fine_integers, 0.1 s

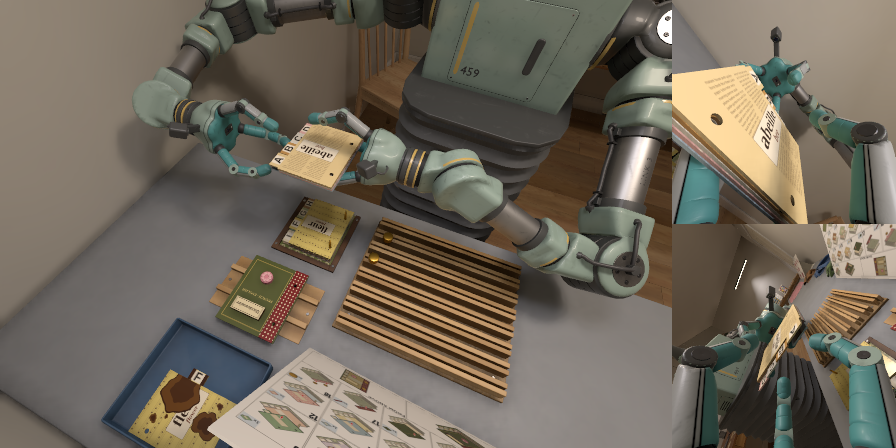R 437 -285 217, -7 100 -3, 1 -3 -100, 65, tips 0 -41 147, 35 20 146, -35 20 146. L 392 -222 222, 7 -100 -3, 0 -3 100, 65, tips 0 41 147, 35 -20 147, -35 -20 147. Base. Camera 770 4 588, -53 -26 -81, -47 88 2
43717,-28451,21729,-15962,-575,496,6501,0,-4050,14675,3512,2020,14620,-3510,2019,14638,39242,-22183,22169,16027,536,535,6540,0,4085,14653,3528,-1988,14684,-3546,-2009,14676,0,0,0

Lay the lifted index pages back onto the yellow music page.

43544,-25438,21700,-15947,-562,509,6515,0,-4058,14673,3520,2028,14613,-3519,2027,14631,39282,-22166,22152,16033,545,543,6499,0,4059,14606,3511,-1878,14738,-3551,-1986,14676,-1,-2,-2
